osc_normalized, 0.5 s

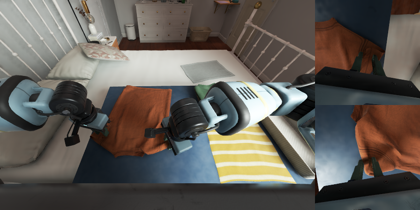R 353 -43 815, 5 13 -99, 92 38 10, 25. L 396 232 818, 0 2 -100, 22 97 1, 28. Base. Head 0 52. Camera 212 0 1232, 62 0 -78, 0 -100 0

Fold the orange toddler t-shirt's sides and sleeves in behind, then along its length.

[0.022, 0.006, -0.002, -0.003, -0.004, -0.002, 0.65, 0.000, 0.000, 0.000, 0.000, 0.000, 0.000, 0.49, 0.000, 0.000, 0.000, 0.000, 0.000]
